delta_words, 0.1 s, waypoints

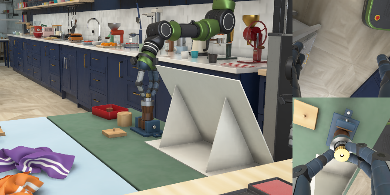R 5 255 1469, 0 100 0, 62 0 78, 20, tips 0 -20 145, 12 16 147, -12 18 147. L 495 354 1227, 0 100 0, 62 0 79, 126, tips 0 75 145, 12 -74 147, -12 -74 147. Base. Camera 1204, 0 18 98, 100 0 0

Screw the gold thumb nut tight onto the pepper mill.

R right 0 ccw 39 open 12t500494500i500508500m500505500 L right 0 tipaway 0 B500500500
